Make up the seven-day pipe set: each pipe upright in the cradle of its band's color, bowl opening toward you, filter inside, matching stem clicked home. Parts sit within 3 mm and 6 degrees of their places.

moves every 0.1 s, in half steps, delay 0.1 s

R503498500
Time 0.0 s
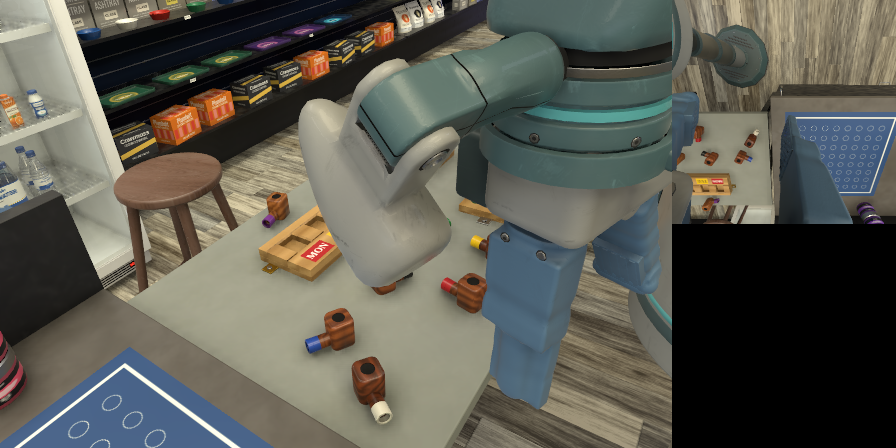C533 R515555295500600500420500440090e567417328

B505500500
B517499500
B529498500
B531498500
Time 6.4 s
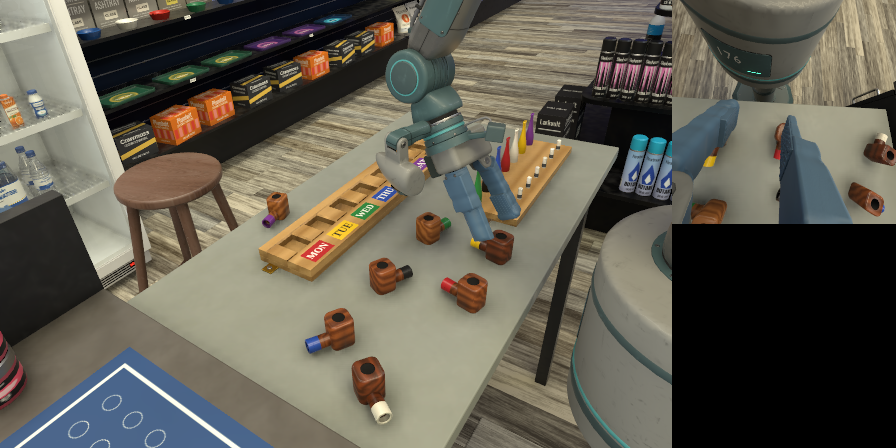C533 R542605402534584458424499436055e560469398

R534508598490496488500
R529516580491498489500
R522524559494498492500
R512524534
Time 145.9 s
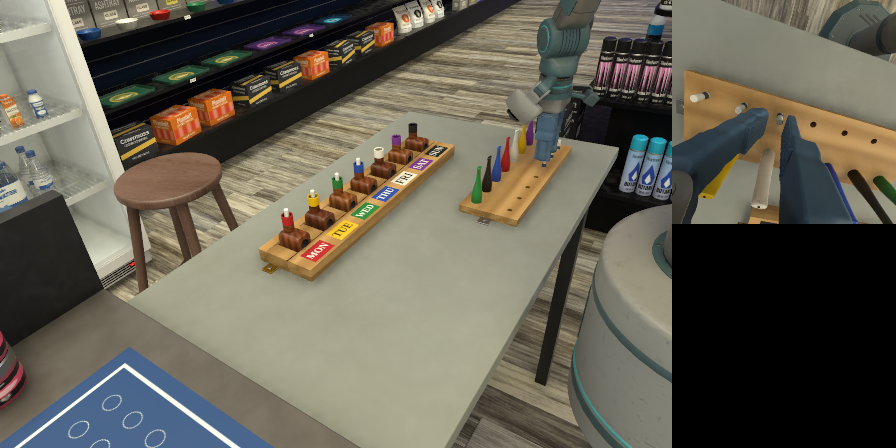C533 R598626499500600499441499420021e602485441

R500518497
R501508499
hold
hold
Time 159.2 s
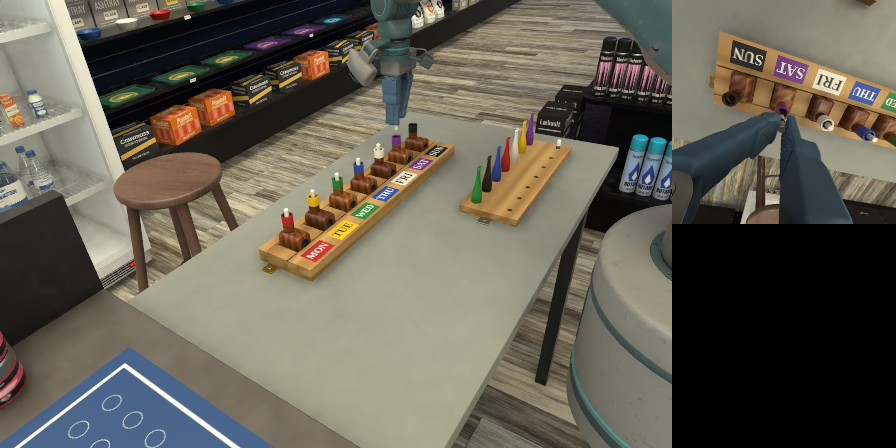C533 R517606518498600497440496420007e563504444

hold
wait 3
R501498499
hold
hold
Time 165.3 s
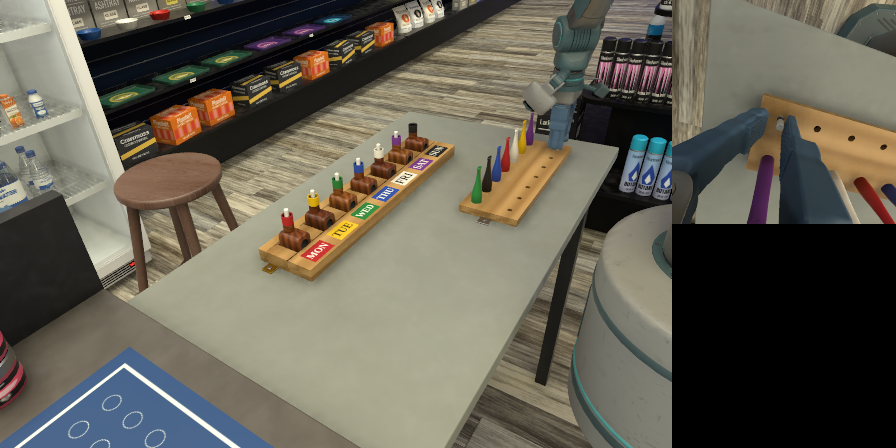C533 R613629520500600499441499420021e611499451

hold
R500496497501500499479
hold
hold
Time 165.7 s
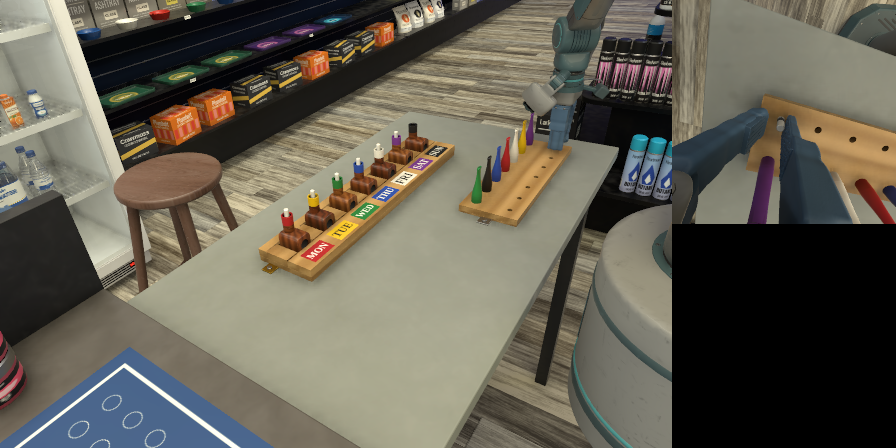C533 R613630520500600500441500420021e611499452

hold
hold
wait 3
R500482497
R500462497
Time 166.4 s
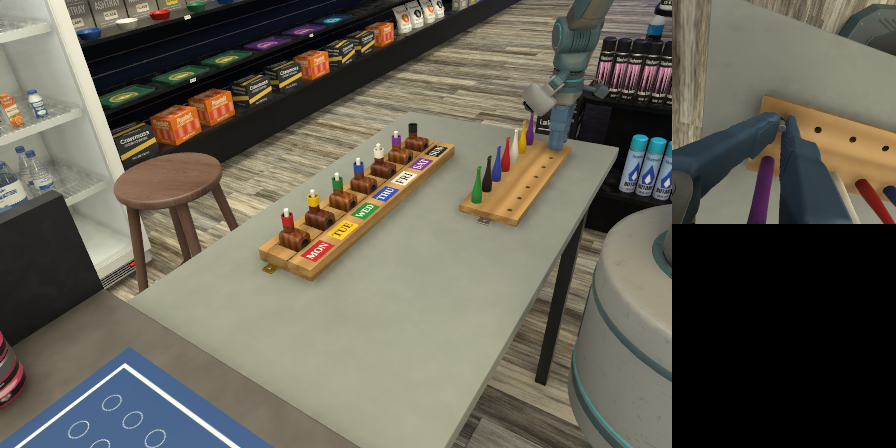C533 R613630520500600500441500420007e611499452

R496432499
R487410499
R468400502499500501500
R448406506
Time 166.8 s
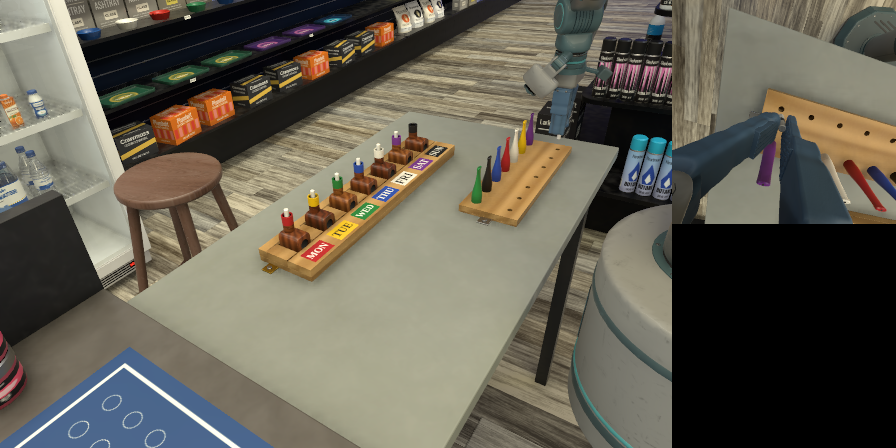C533 R612617520500600500441501420007e610492447

R424426511
R406450513499500501500
R394472513
R390488515497500503500
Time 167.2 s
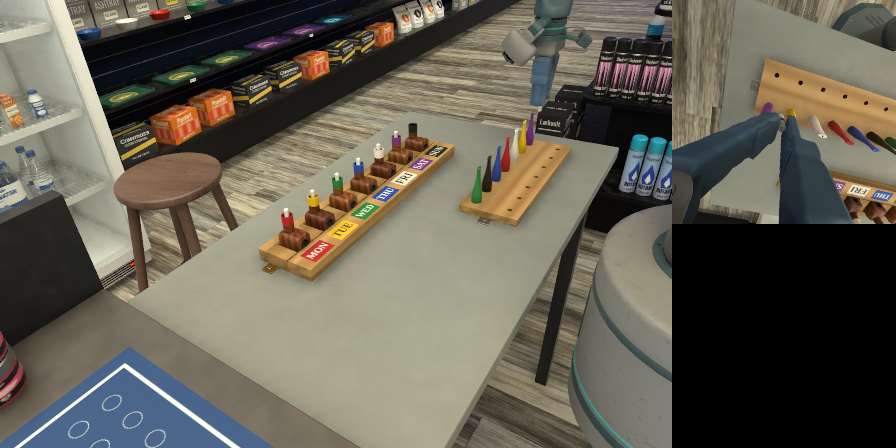C533 R597601523500600500440500420007e602487442

R389496516
R389500516
R389500514500500503500
R389500514
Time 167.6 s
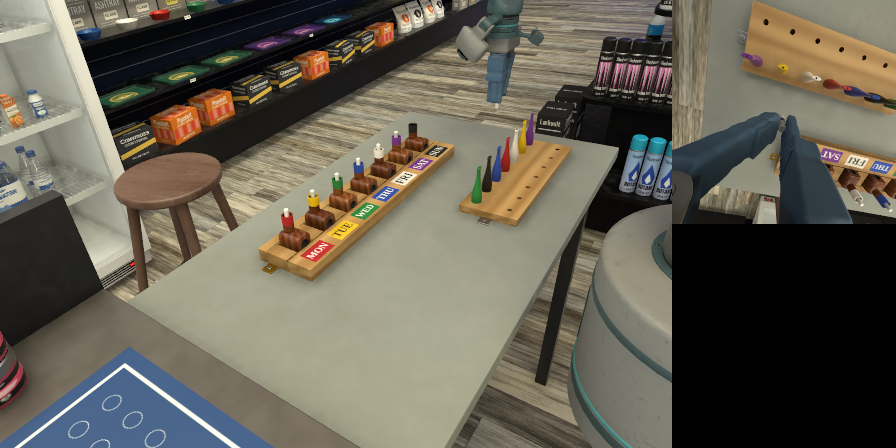C533 R573600527499600498440498420007e591492445

R390500515499500501500
R390500515
R391504513500500503500
R397506513
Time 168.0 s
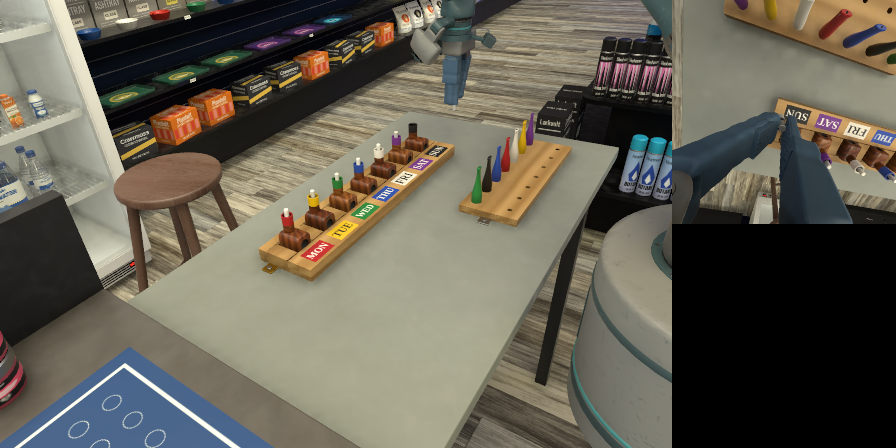C533 R550601530499600497440497420007e579501449

R415512511500500503500
R435520508
R462522503
R483518501
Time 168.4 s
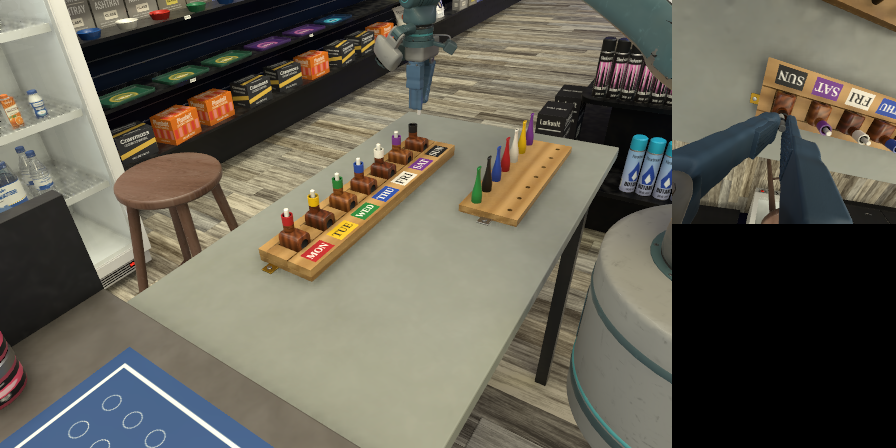C533 R531604533498600496440495420007e570513452

R496508499
hold
hold
hold
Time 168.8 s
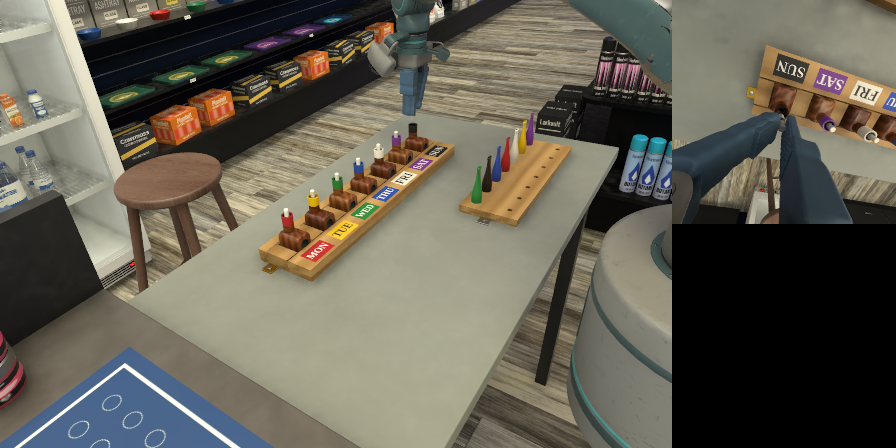C533 R529607534497600496440495420007e569516453

R501504496499500501500
R500512494497500503500
R501518496
R501520496
R501520496
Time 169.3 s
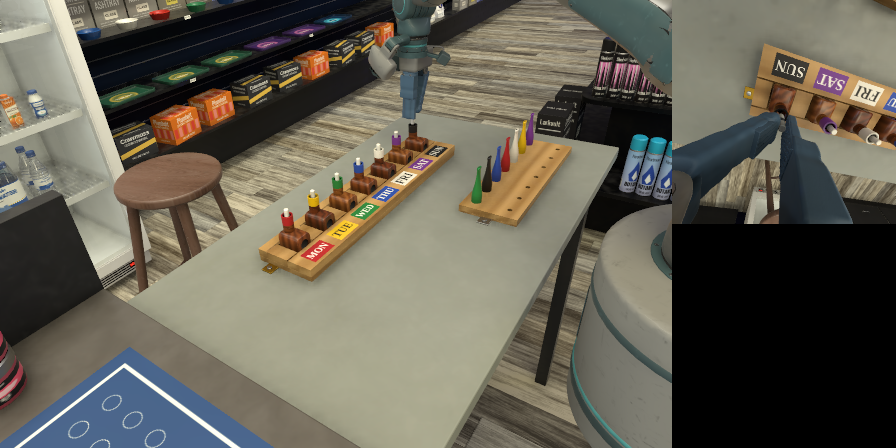C533 R529610534496600495440494420007e569518454

R500516497500500500510
R498508496500500500509
hold
R500496494
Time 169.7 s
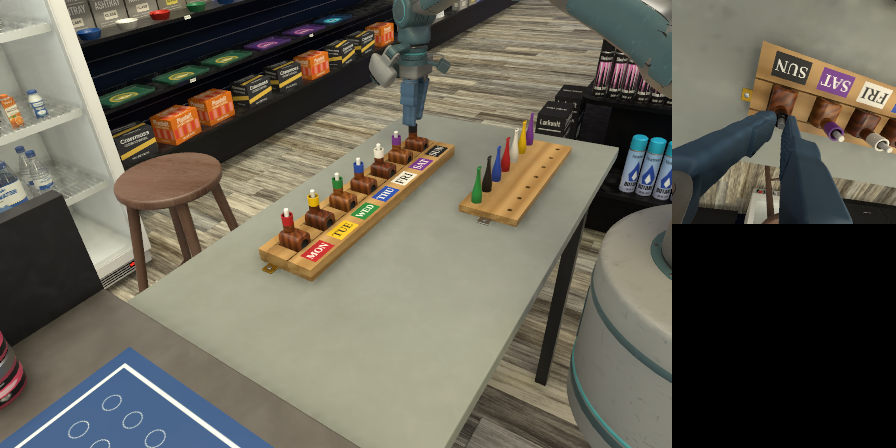C533 R529614534496600495440493420017e569519454

hold
hold
hold
hold
R500484494
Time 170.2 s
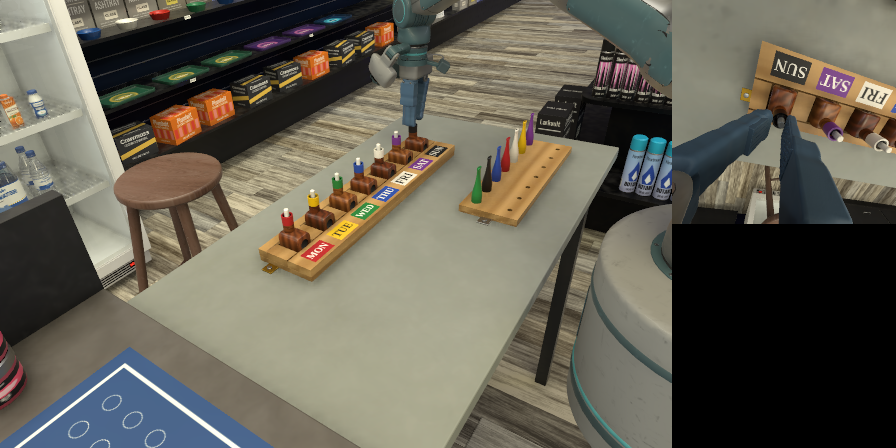C533 R529613533496600495440493420016e569519454

R503470494501500501515
R528458493503500500500
R558458491
R585468492501500499500
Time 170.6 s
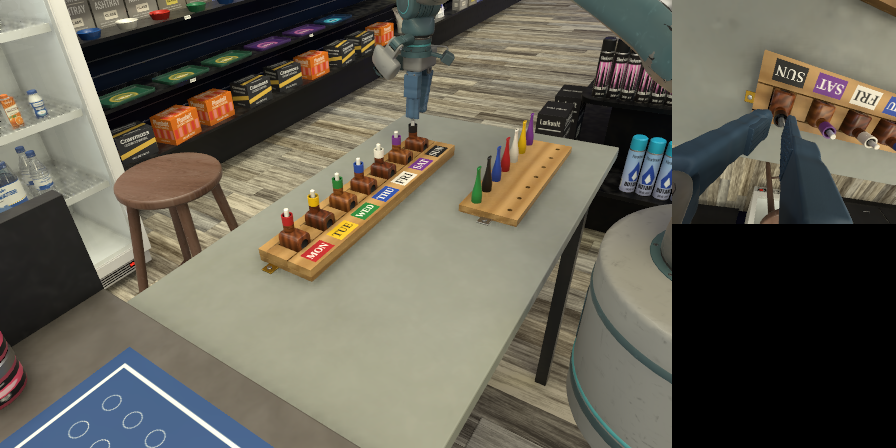C533 R532608533496600496440494420022e570514453

R600482490
R607488491501500499500
R607488491503500497500
R606488490
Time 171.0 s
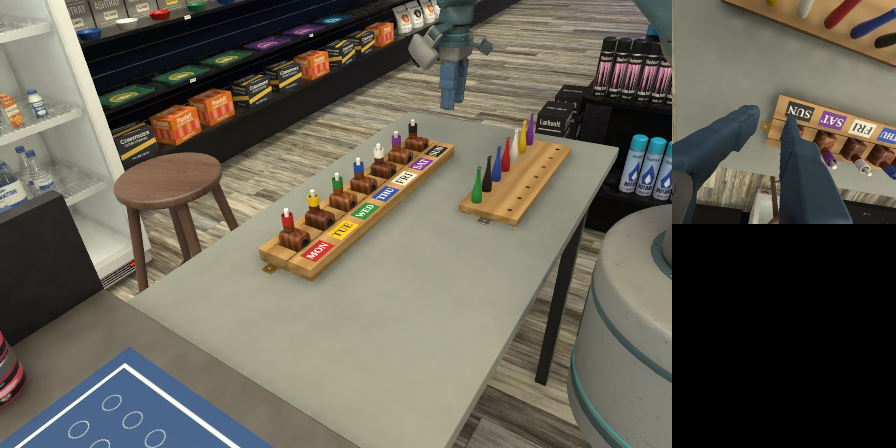C533 R554604531496600497440495420031e581502450

R606490490501500496500
R606490490
R606492490
R604500491503500497500
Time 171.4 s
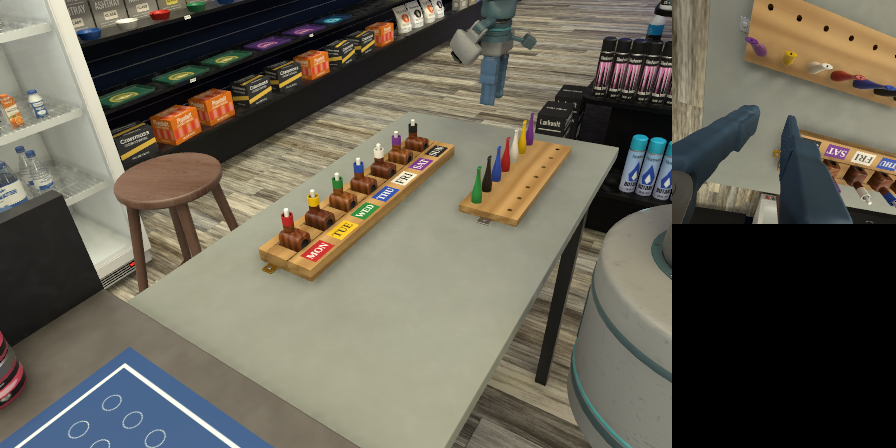C533 R576603530498600498440497420031e592495448

R599514491
R579542492
R558564494501500496500
R532568495
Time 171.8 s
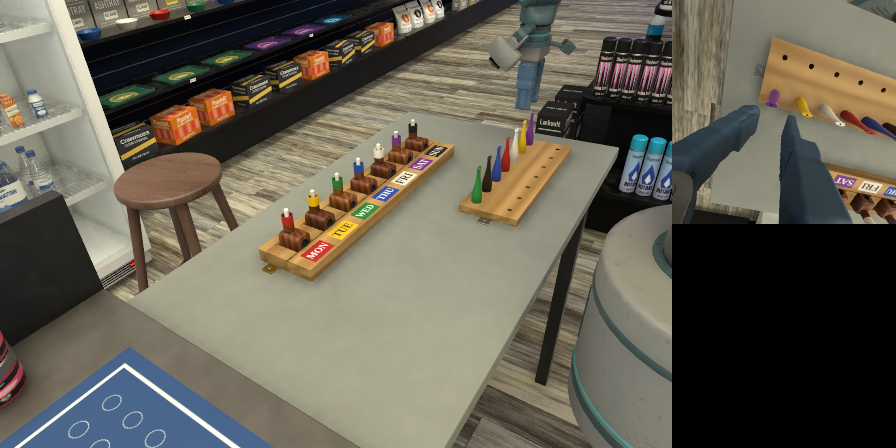C533 R596609529499600499441499420031e601493448

R513556495501500499500
R504540496
R500524497
hold
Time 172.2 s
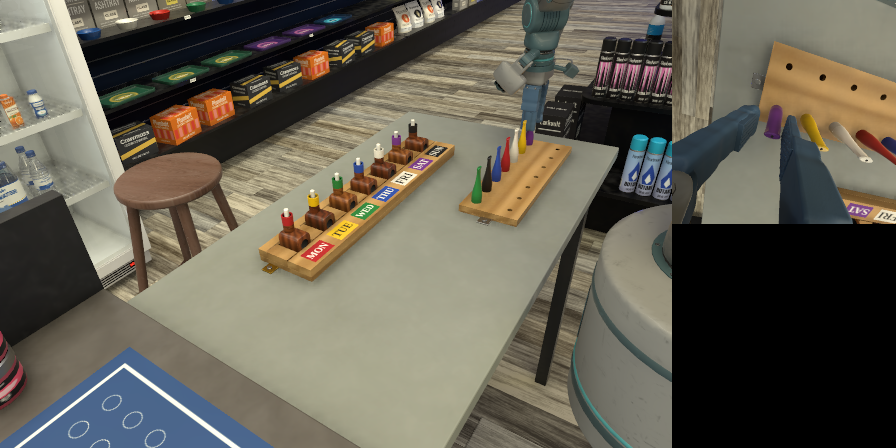C533 R599621528500600500441499420031e603499452

hold
R500496497
hold
R500500497
R501510499
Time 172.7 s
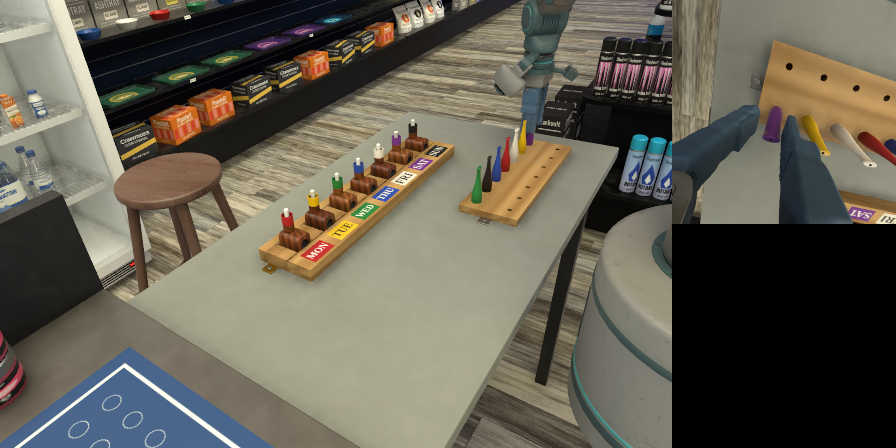C533 R599621528500600500441500420031e603500452

R501522499
R501532499
R500534497
R500522497
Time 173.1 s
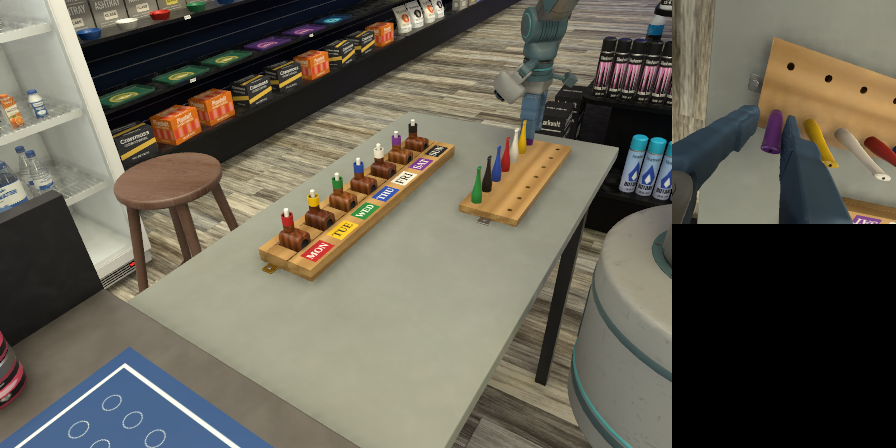C533 R599626529500600500441500420031e603503454

R501510499
hold
hold
R499496499500500500469
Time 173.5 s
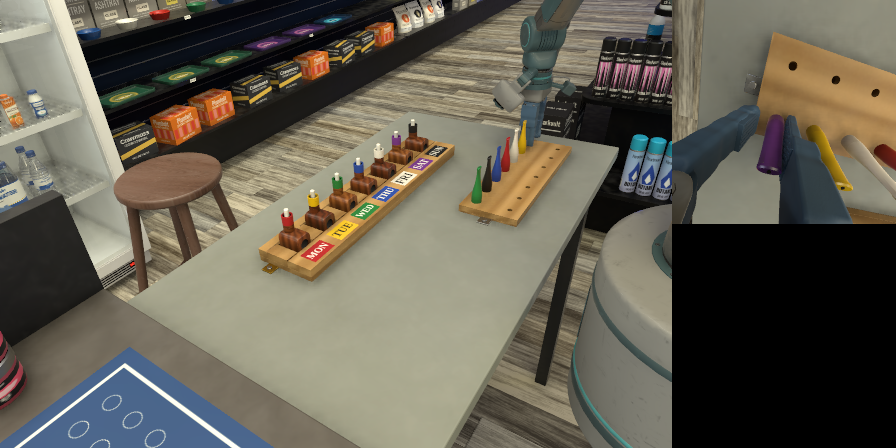C533 R599630529500600500441500420031e603505455

hold
hold
hold
hold
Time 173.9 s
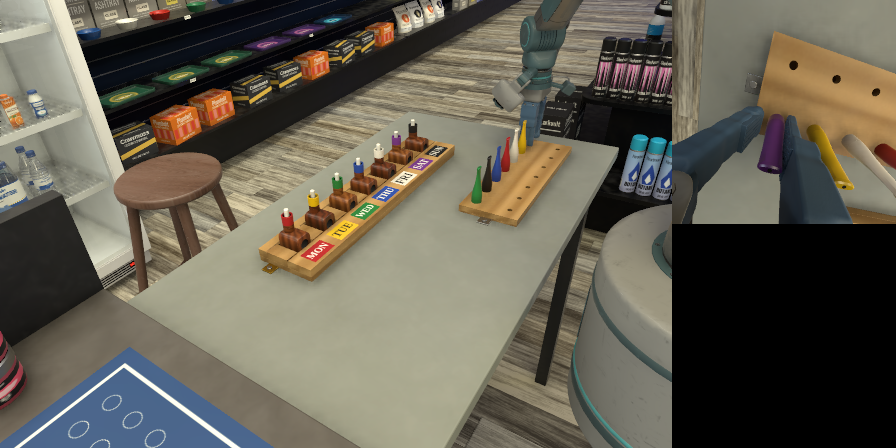C533 R599630529500600500441500420020e603505455

hold
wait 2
R500480497
R498460496
R498430496
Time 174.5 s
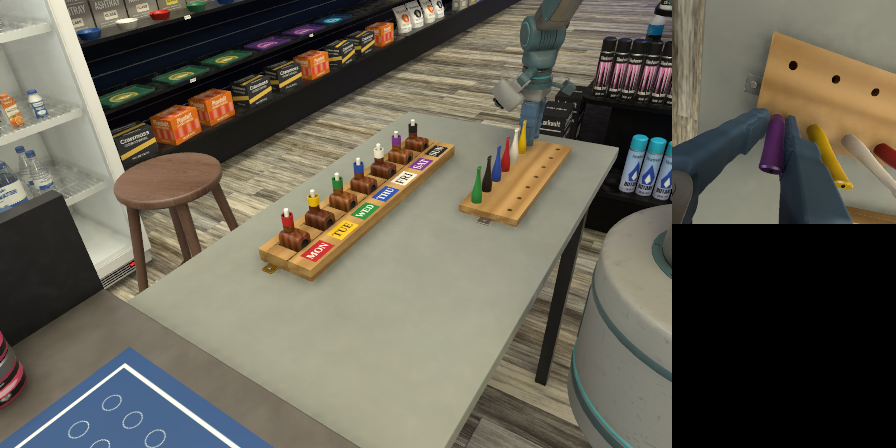C533 R599629529500600500441500420020e603504455

R493408496
R479392494
R461394489
R440408485
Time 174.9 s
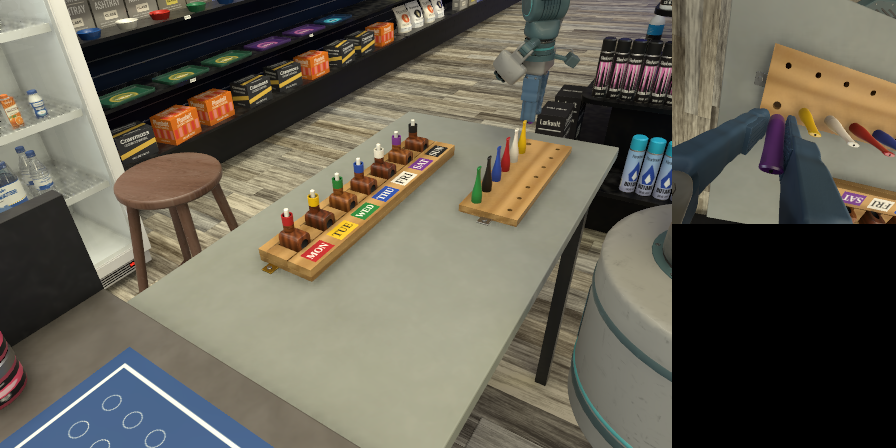C533 R597611528500600500441500420020e602494449

R420426480
R403452475
R394476472499500501500
R390496474
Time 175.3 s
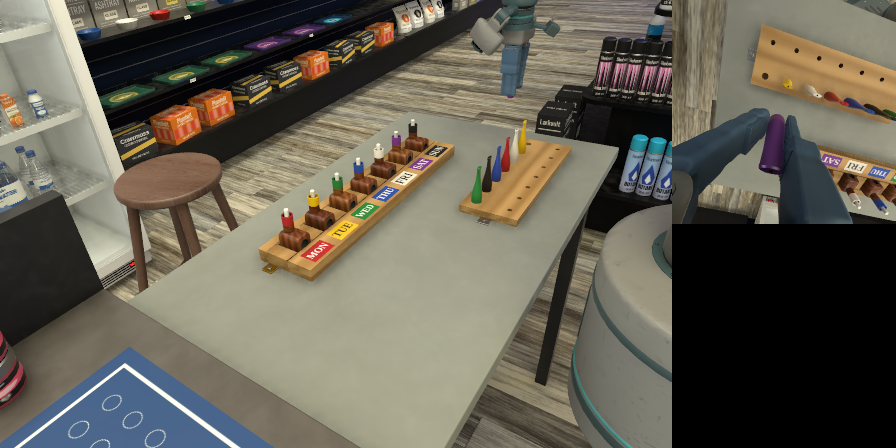C533 R581595525500600500440500420020e595487442

R390508474
R390514471499500501500
R390516471
R389516472
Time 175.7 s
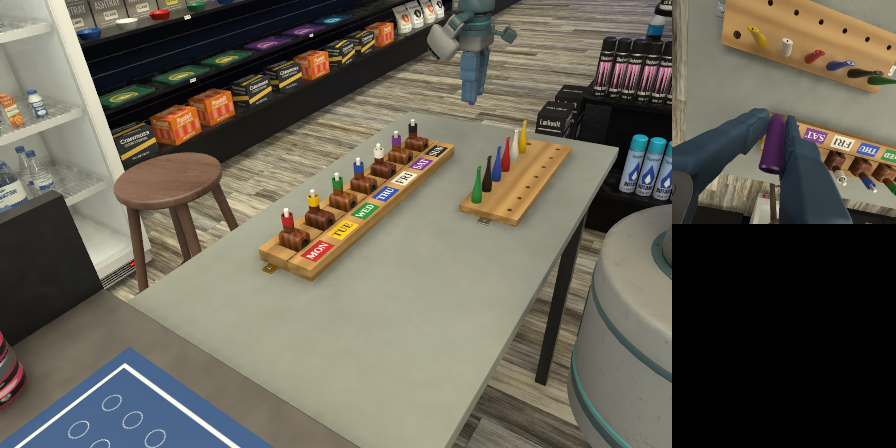C533 R558597520500600499440499420020e584488440

R390518474500500503500
R392516478
R398520483499500501500
R412518494
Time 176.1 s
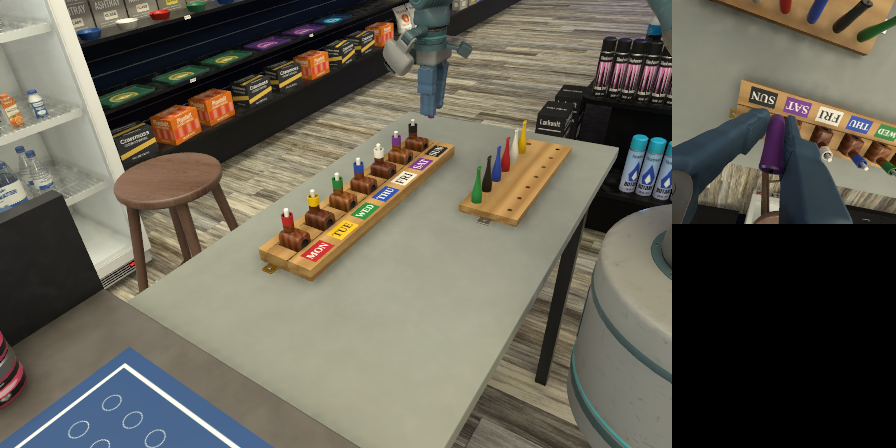C533 R534601515499600499440499420020e572493440

R432518505
R456512508500500503500
R475508509
R490502505
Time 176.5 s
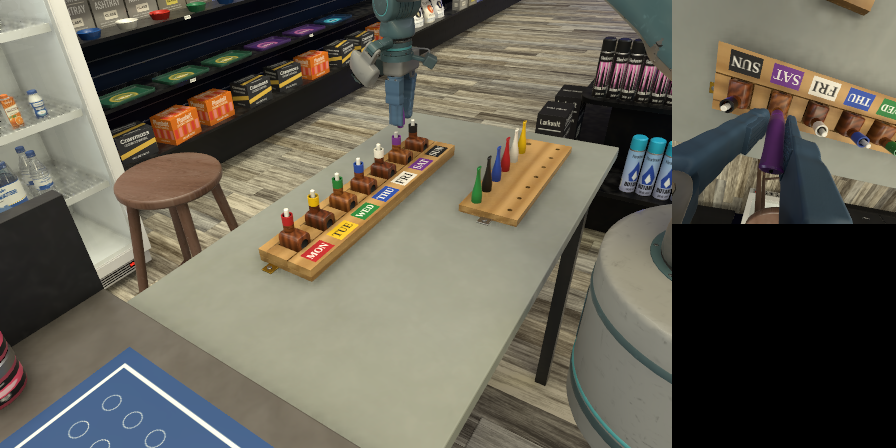C533 R519605515499600498440498420020e563501442

R497498500
hold
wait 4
R503498497
hold
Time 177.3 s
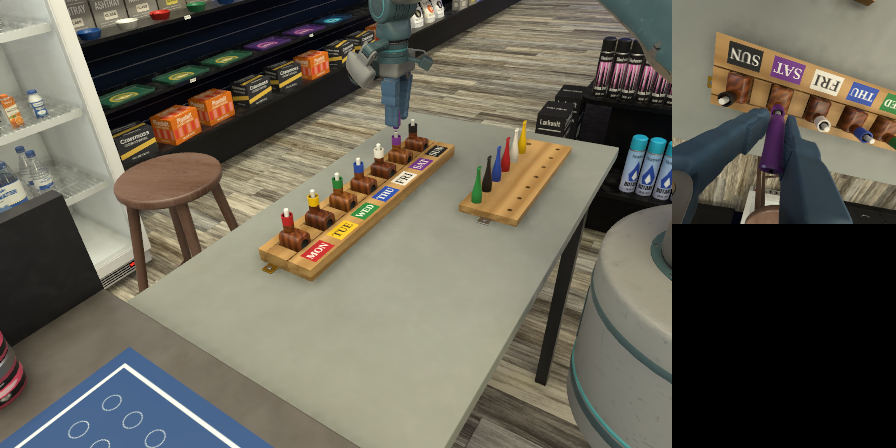C533 R517606516499600498440497420020e563503443

hold
R501496499
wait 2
R498498496501500499500
R498502496
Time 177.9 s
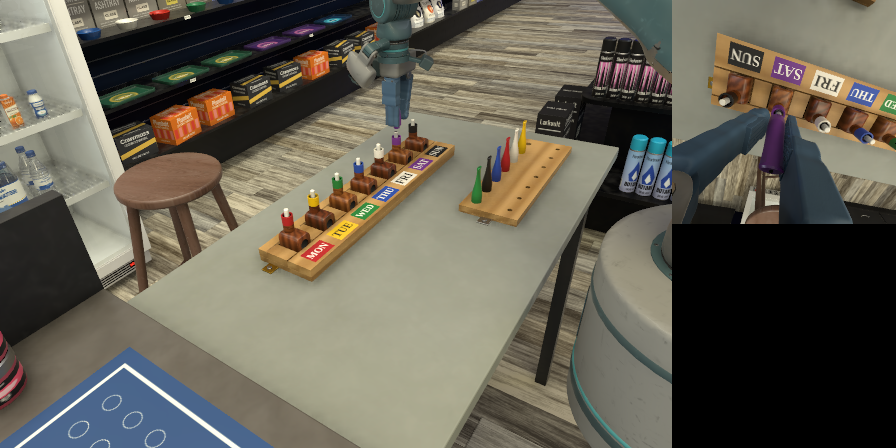C533 R517606516499600498440497420020e563503443

R500506497
R503508497503500500500
R503510497
R500512497
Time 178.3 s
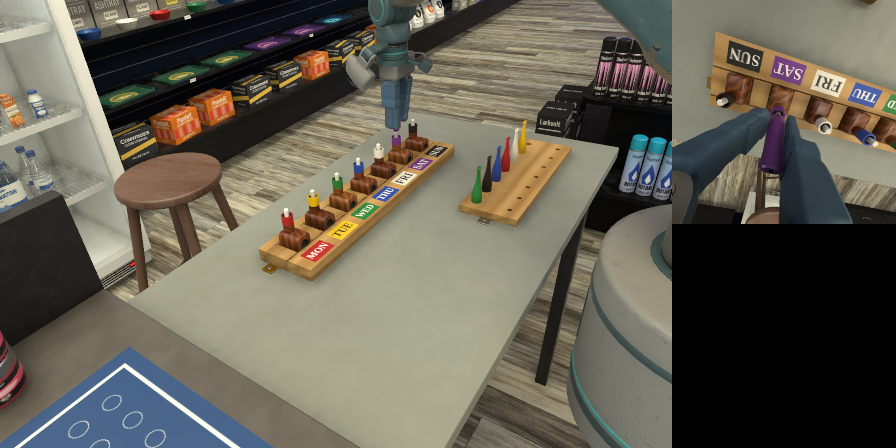C533 R517607516499600499440499420020e562503443

R500514497
R501514499
R501514499
R501514499
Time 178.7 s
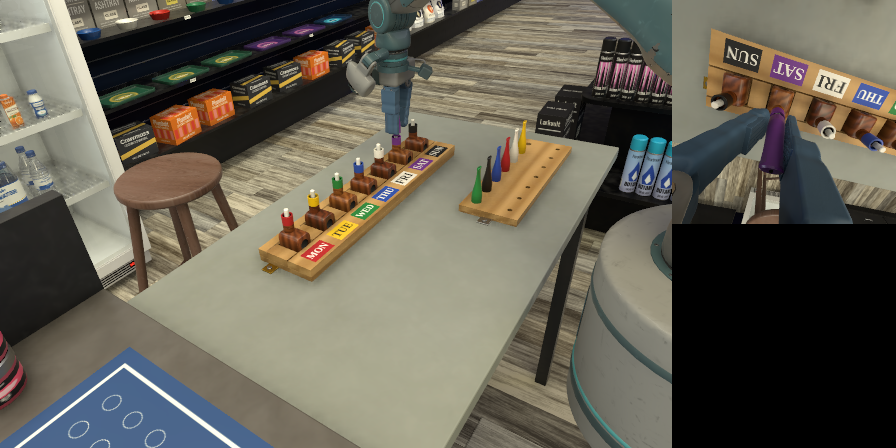C533 R517611516499600499440499420020e562504443

R501514499
R501510499
hold
R501502499
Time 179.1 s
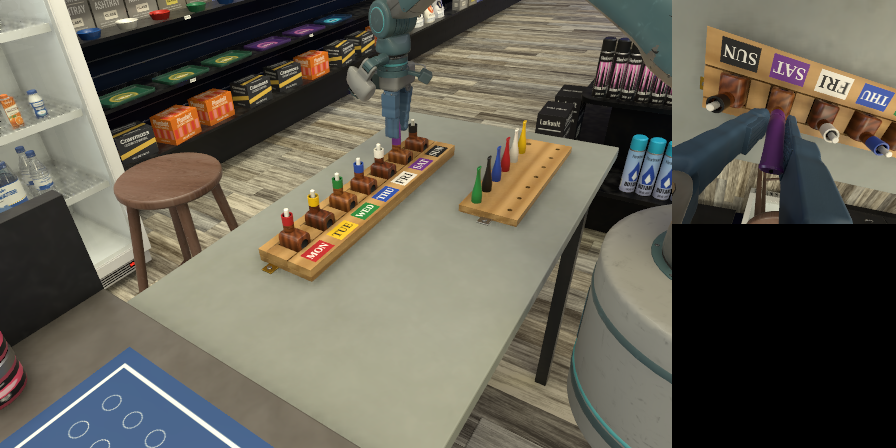C533 R517613516499600500440499420020e561506444

R501492499
R503486497
hold
hold
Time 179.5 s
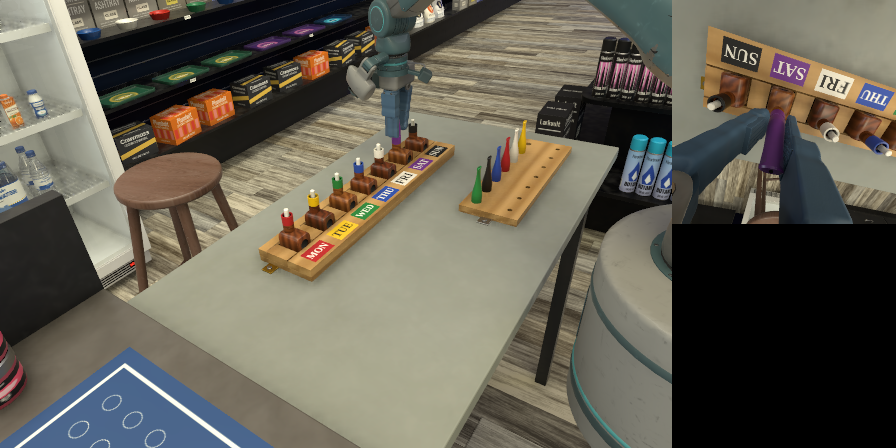C533 R517612516499600499440499420020e562505443

hold
R501502499499500499500
R500508497499500499511
hold
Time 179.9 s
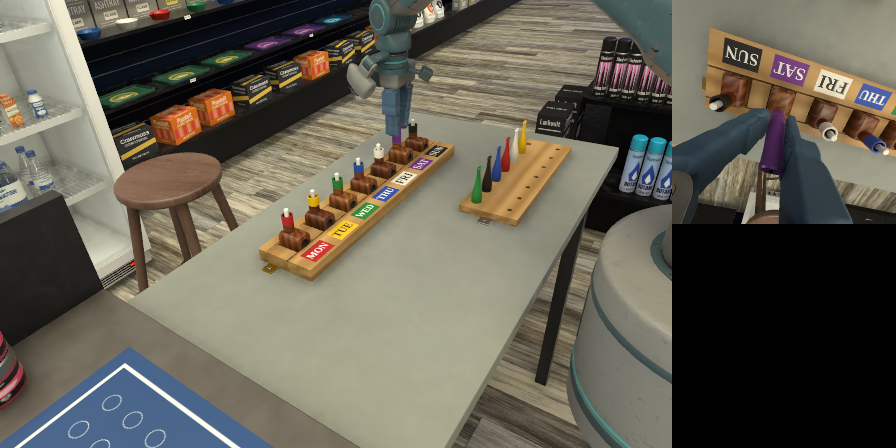C533 R517612516499600499440499420020e562505443

R500500494
hold
hold
hold
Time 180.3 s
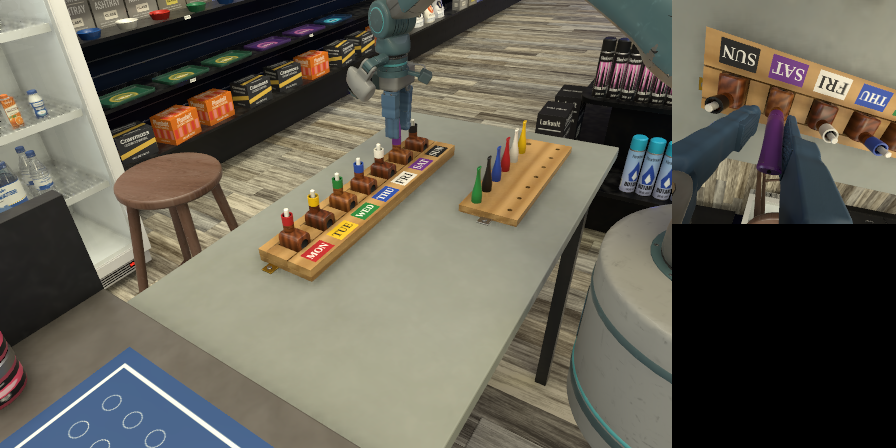C533 R517613516500600499440499420031e561505444

hold
hold
R511492488
R526486481
R553476476
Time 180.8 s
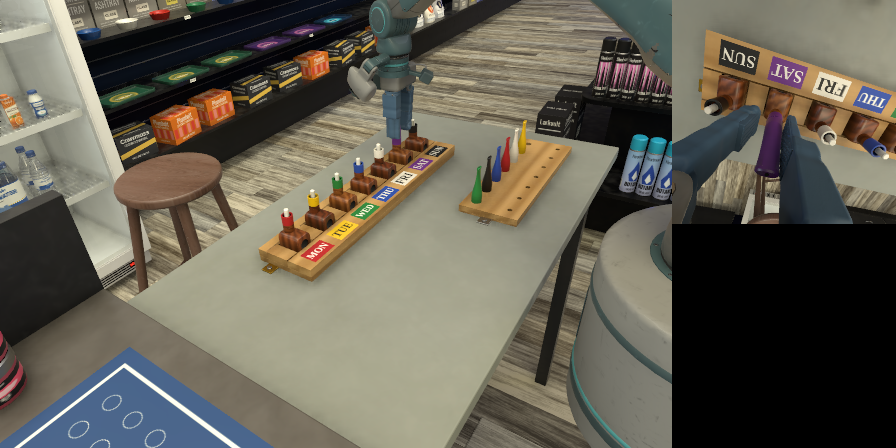C533 R518612515500600499440499420031e562504443

R579472478
R599472488
R608474502500500500500
R611474511
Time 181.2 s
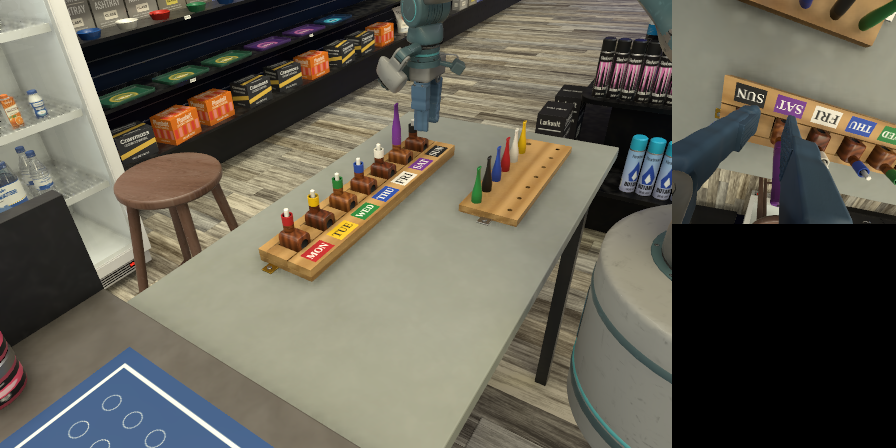C533 R536607512499600499440499420031e570493440

R609474512
R609476509
R609476509
R608474511501500499500
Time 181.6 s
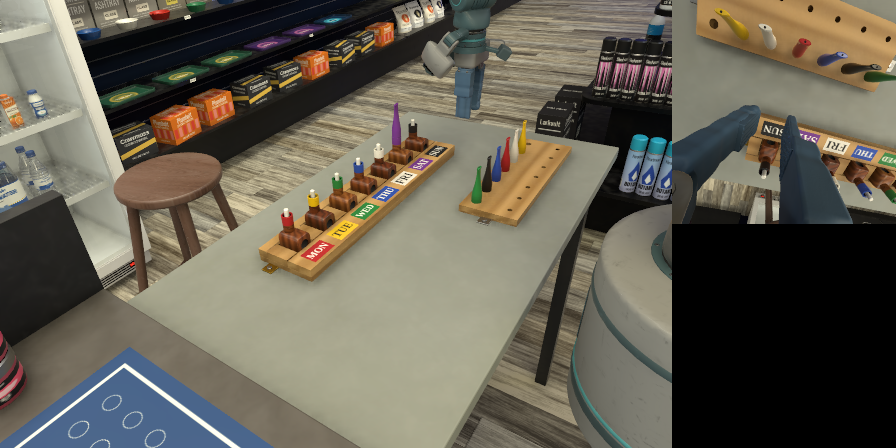C533 R559603514499600499441499420031e583487439

R606478509
R606494509
R601518507500500497500
R575552505
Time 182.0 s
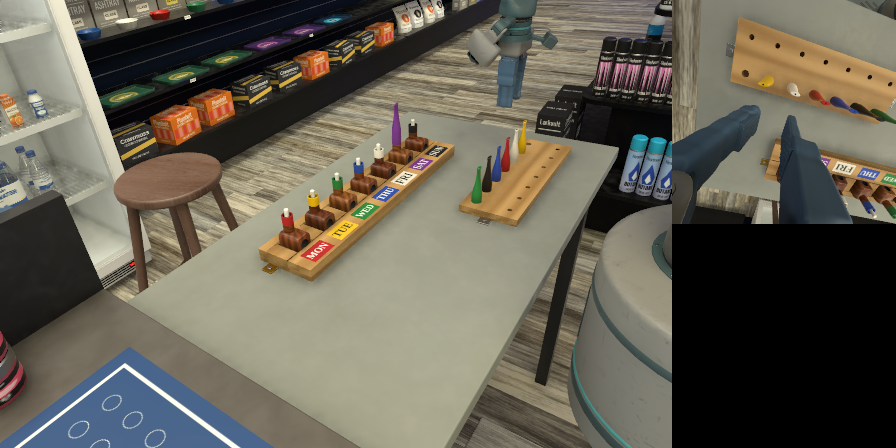C533 R582600517499600500441499420031e595483438

R544578503
R518580501
R506566497
R501542496
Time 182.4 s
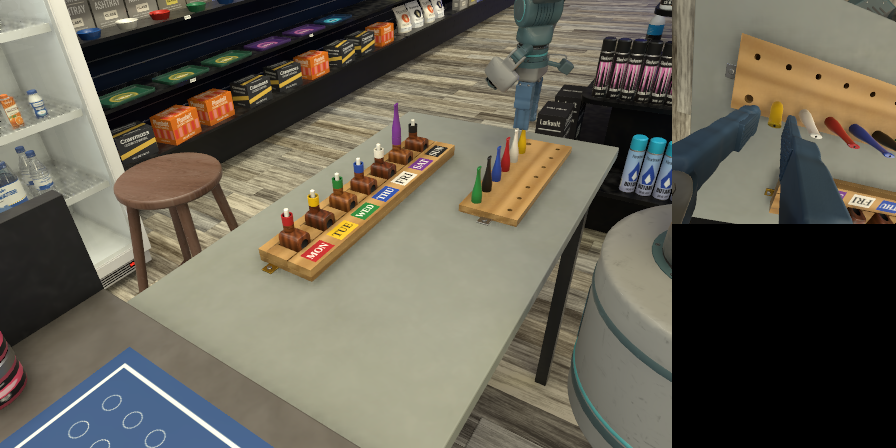C533 R591616518500600499441499420031e599490445

R501526496
R500510497
hold
hold
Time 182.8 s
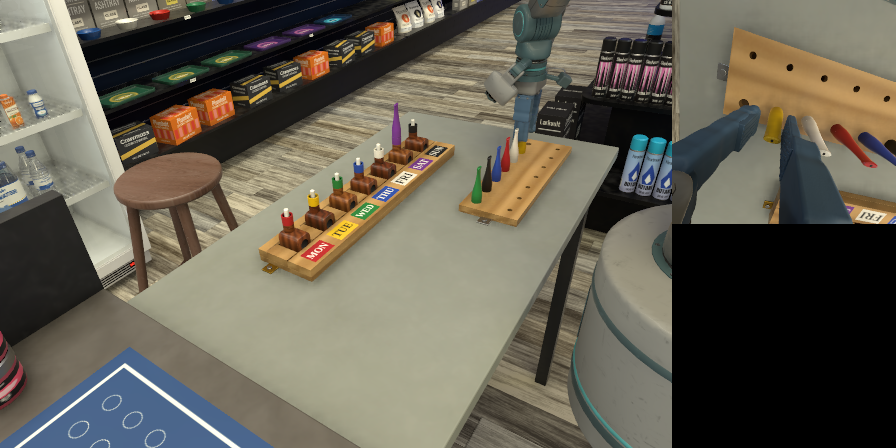C533 R591621518500600500441500420031e599493448

hold
hold
hold
R497496497
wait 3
R501510499
